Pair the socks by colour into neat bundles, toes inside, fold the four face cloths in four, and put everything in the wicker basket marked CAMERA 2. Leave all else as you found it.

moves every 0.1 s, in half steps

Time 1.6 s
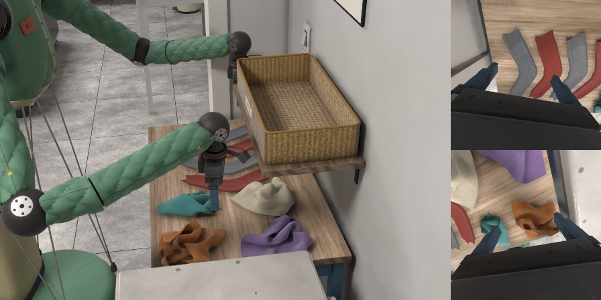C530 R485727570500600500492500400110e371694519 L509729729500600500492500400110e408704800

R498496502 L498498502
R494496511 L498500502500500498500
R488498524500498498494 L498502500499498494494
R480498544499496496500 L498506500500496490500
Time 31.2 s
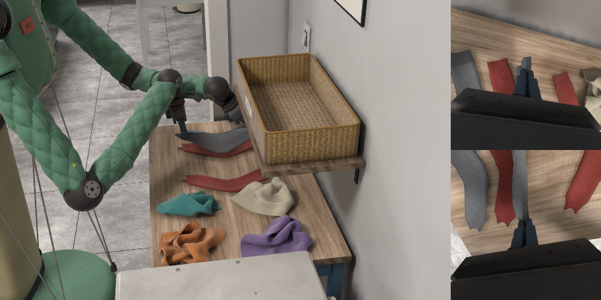C530 R457743692517598502511500401004e386728587 L520743696560580506511500401004e399721780

R493476542 L493476542
R496482543 L496482543
R496488543 L496488543
R496490545 L496488545e496486533
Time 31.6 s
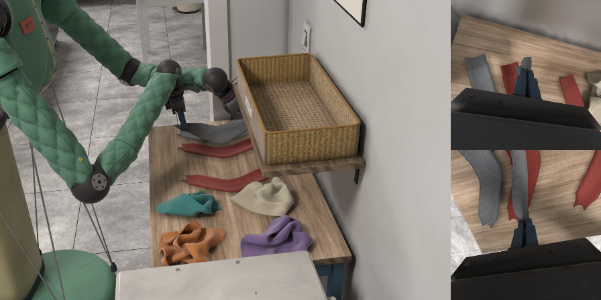C530 R456740701517598502511500401004e389728596 L519739705560580506511500401004e396720787

R497492549 L497490549e495484538
R497492551 L499490551
R497492553 L499492553
R499494553 L497494553
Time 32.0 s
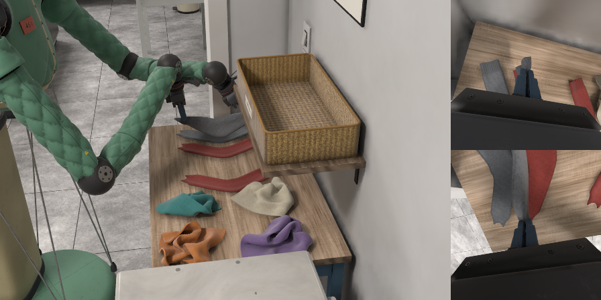C530 R456739712517598502511500401004e392728606 L519738717560580506511500401004e393717796

R498494545e520490541 L498496543
R497496531 L500496533
R499496514 L499496514
L498496502
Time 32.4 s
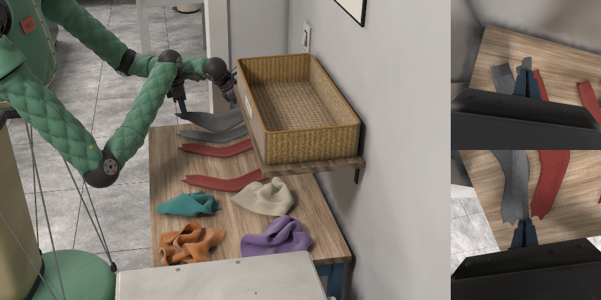C530 R456738720517598502511500401004e394726612 L519738724560580506511500401004e391715800

hold
hold
hold
hold
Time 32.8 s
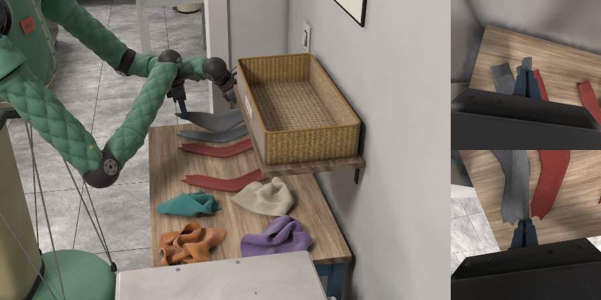C530 R456738720517598502511500401004e394727612 L519738724560580506511500401004e391715800

hold
hold
L498496498
hold
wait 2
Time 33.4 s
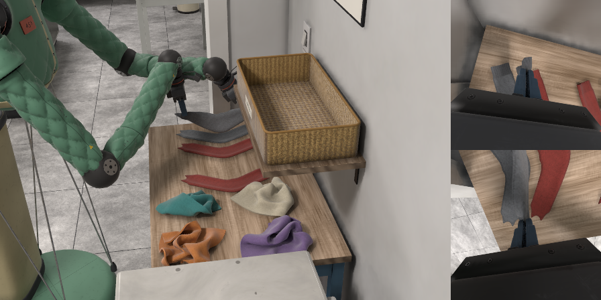C530 R456738720517598502511500401004e394727612 L519738724560580506511500401004e391715801

R500504488 L500502488
R502512477 L502510477
R503520471 L503518471
R504524475 L503522473
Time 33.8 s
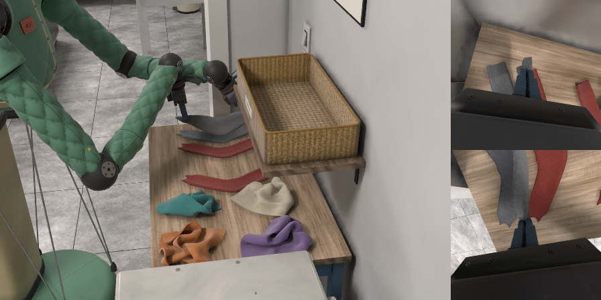C530 R457741716517598502511500401004e393727609 L520740720560580506511500401004e392716797

R500524490 L500524490
R497520507 L497520509
R494520525 L494520525
R494518536 L494518536e492494522
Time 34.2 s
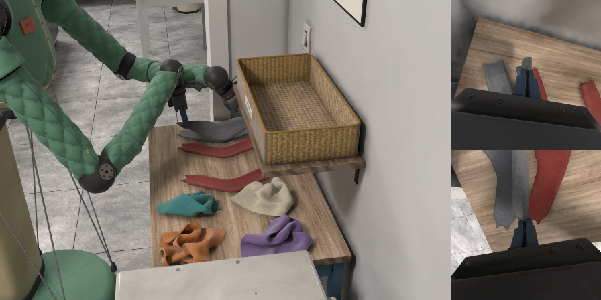C530 R457747717517598502511500401004e391728609 L520746721560580506511500401004e390717797

R495518538 L493520538e490492524
R494518536 L494518536
R494520532 L496518531
R494520532 L496520531
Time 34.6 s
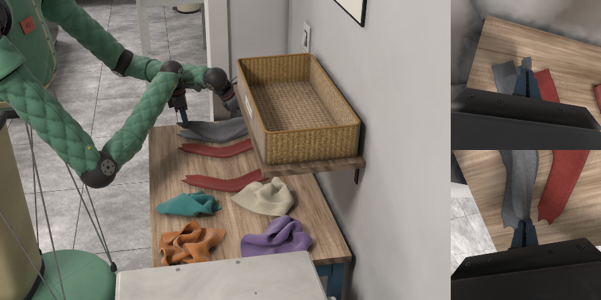C530 R456751725517598502511500401004e391729615 L519750729560580506511500401004e387716803

R495524529 L493524530
R495524527 L493524528
R494528525 L494528525
R494530523 L496530523
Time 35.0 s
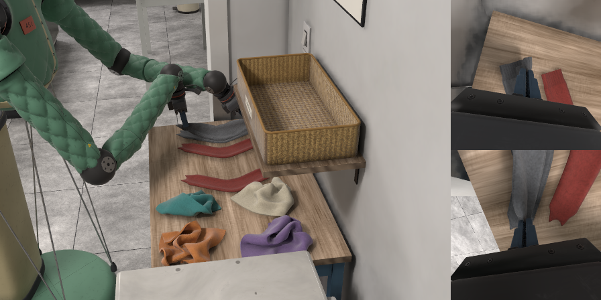C530 R455757732517598502511500401004e390729620 L518757736560580506511500401004e383716806

R495534519e503498518 L495532519
R497532515 L497530517
R498526511 L496526511
R497518507 L497518507
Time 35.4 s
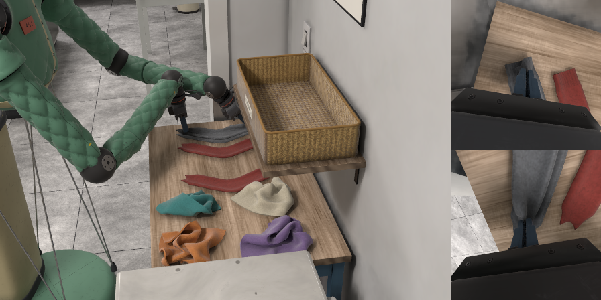C530 R455765736517598502511500401004e389730623 L518764740560580506511500401004e380717807

hold
L498500498
R498498498 L498498498
R498498498
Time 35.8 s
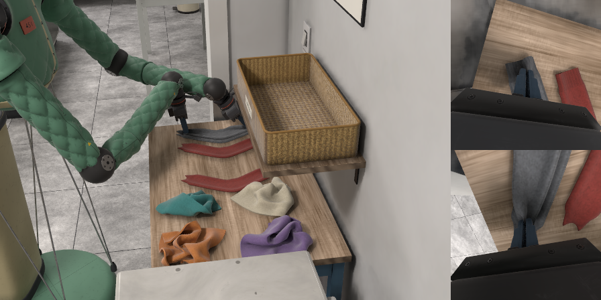C530 R455766736517598502511500401004e389730623 L518765740560580506511500401004e380717807

hold
R498496498500500500504 L498496498500500500504
R498498498 L498498498
R498498498500500500510 L498500498500500500510
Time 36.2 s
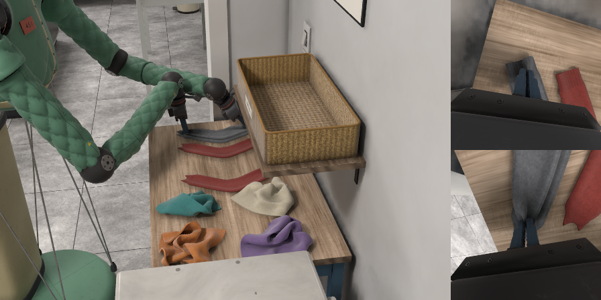C530 R455766736517598502511500401006e389730623 L518765740560580506511500401006e380717807

R498500498
R498500498500500500510 L498498498502500500510
hold
R498498498500500500509 L498498498500500500509
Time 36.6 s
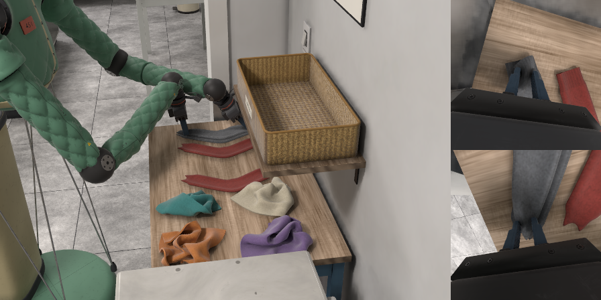C530 R455767736517598502511500401024e388730623 L518766740560580507511500401024e380717806

hold
R498496498500500500507 L498496498500500500507
R498490498 L498490498
R498482498500500500504 L495482497500500498504
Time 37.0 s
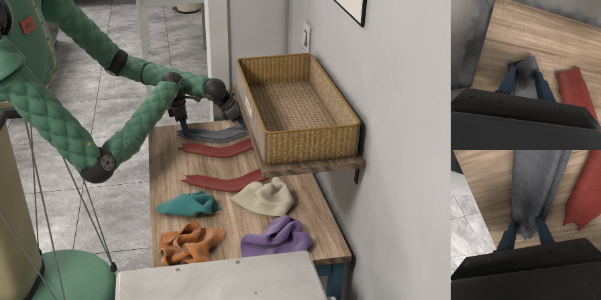C530 R454766736517599502511500401040e388730623 L518766740560580506511500401040e380717807

R495462497 L491462494e510490508
R493446495500498500500 L486444490500500502500e520474523
R493448495500490500500 L484438491499500508500e528468521
R493462493498482502503 L480446491498500513504e526476511
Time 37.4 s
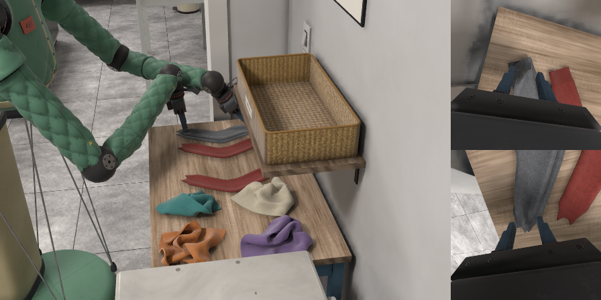C530 R454758736517599502514500401044e390729623 L515756739558581506511500401044e382713811

R492470491497476505500 L478450492499500518500
R492472491497474505500 L479454494498500521500
R492472491497472507500 L479452494498500521500
R492474489497472507503 L475454494498500521504
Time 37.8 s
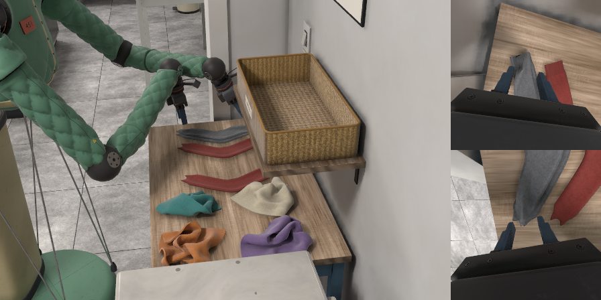C530 R452752734513599503532498405047e395726620 L511747738547588505511500401048e386709812

R492478487497472505500 L473454495498500521500
R491478485497472505500 L470454493498500523500
R491480483497472505500 L470458493498500523500
R493480483499472506503 L468458494498500521504
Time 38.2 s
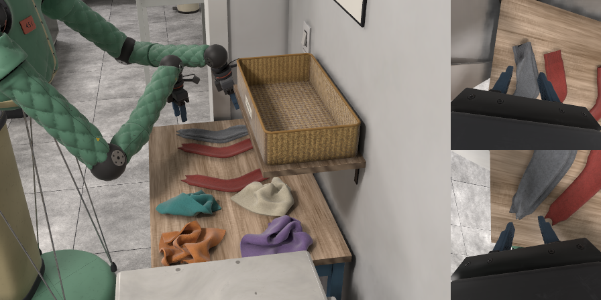C530 R451748731509600502552497414050e400723616 L505738737532595503511500401052e391707813

R493482483499472506500 L466462494498500521500
R493484481497472505500 L464464494498500521500
R490486479497472505500 L462464493498500523500
R490488479497472505503e527480481 L460466493500500520503
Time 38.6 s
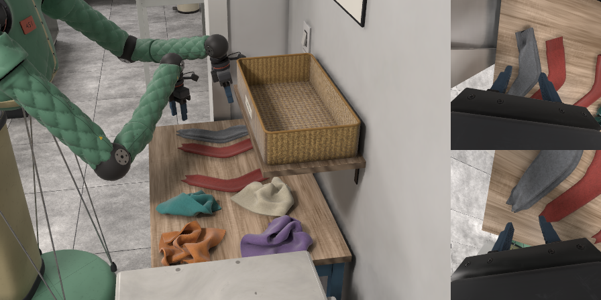C530 R450745728505600502568498427053e403720612 L498731736517598501511500401056e393705812

R492490477497472505500 L458466493498500521500e520490496
R494492477497474505500 L458470493498500521500e520478509
R493494481497478505500 L467476496499500518500e521472513
R493496485499484504500 L475482496500500512500e518478511
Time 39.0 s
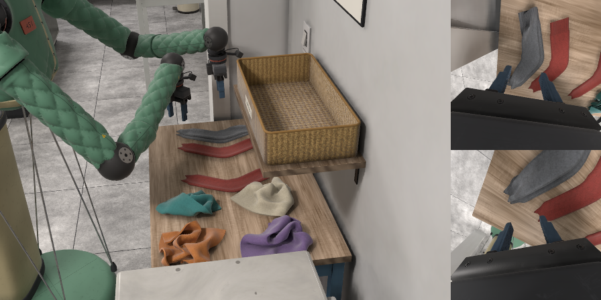C530 R448744723501600500581499442056e408716607 L490725735503600500511500401059e396701815

L483490497499500506500e511490504
R497496494500498500500 Le508496499
hold
R498498498
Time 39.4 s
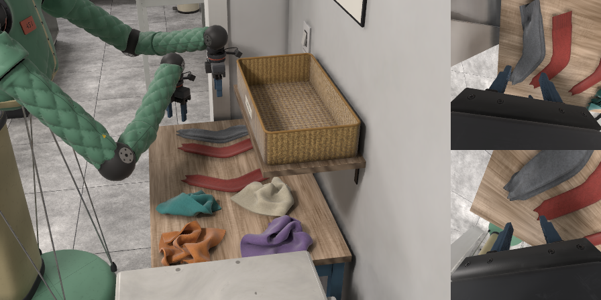C530 R448744722500600500583500444056e408716606 L488724734500600500511500401059e397699816

hold
hold
hold
L497496496
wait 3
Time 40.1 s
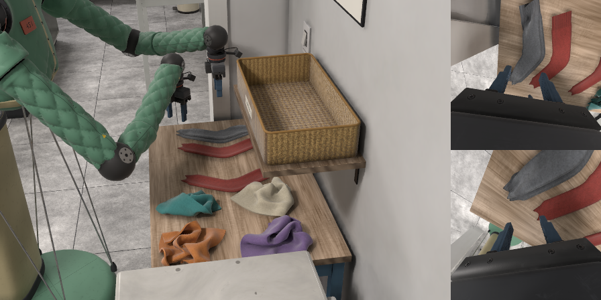C530 R448744722500600500583500444056e408716606 L488724734500600500511500401059e397700816

R498500502500498500500 L490498502500506500500e502490510
R499506508500496498497 L481498506500512498500e496478525
R501510516499494496500 L470496512499520494500
R502512520497494496500 L464498515499524494500
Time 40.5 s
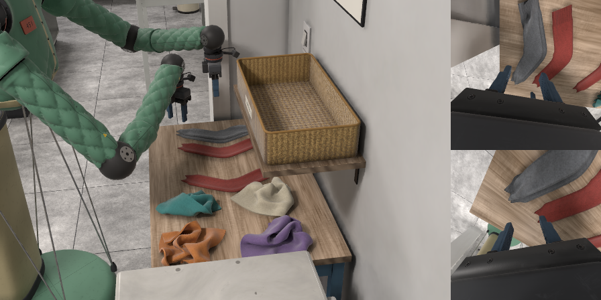C530 R448746724501600500585499447053e408716607 L485724736502600500502500400059e395696821

R502514520497492496500 L475498509499516496500
R501514518499492496500
R502508510
hold
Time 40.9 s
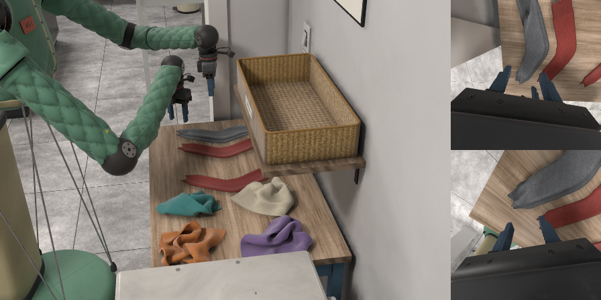C530 R449749728503600498587496451053e410715610 L482724737504600499495499400059e392695824

R498498498500500500497 L498496498
hold
R496496499
hold
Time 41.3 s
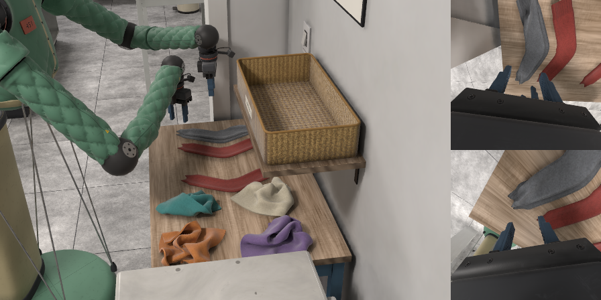C530 R449749728503600498587496451050e410715611 L482724737504600499495499400059e392695824

hold
hold
R499508506500496498500 L497480496500498500500
R501522514497494496495 L493458497500496502500e522474510
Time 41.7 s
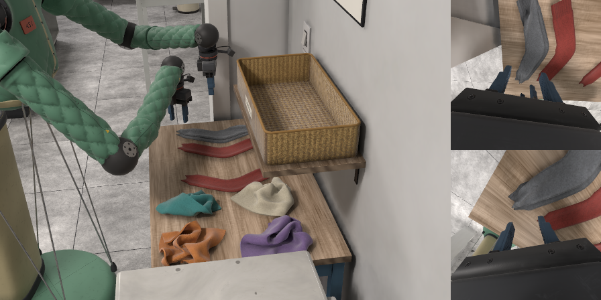C530 R449750730504600498588495452050e410715611 L482722737504600499496499400059e392694824

R502534524497490494500 L487438498501494504500e535444526
R503538530497488492492 L484426499501492504500e539424536
R501534526497488492500 L479428498e535418536
R499526516499490494500 L474436501500498502500e521436529
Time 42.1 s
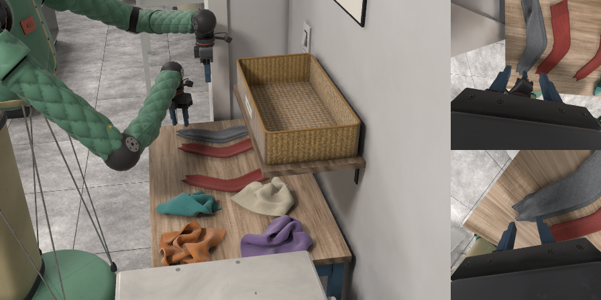C530 R450759735509600495591490460042e411714616 L479708737502600500500500400059e399680831

R497520509499492496500 L463442509500506500500e499456529
R497514505 L453446519499514496500
R496510503 L443452531499520494500
R496510503 L436454542499520494500
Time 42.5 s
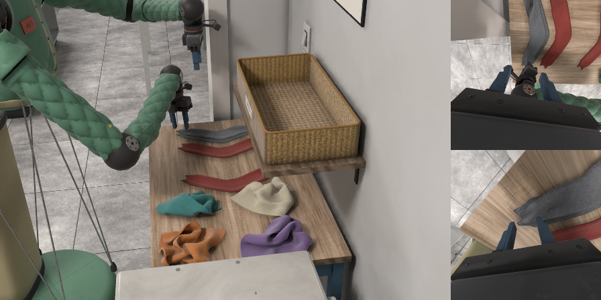C530 R450762736510599495592489462042e410714617 L468698742505600499489500401059e395670840

R498508502 L438462548499520494500
R498506502 L441472547499518496500
R498504500 L453482543499522496500
R498504498 L462492539499524496500
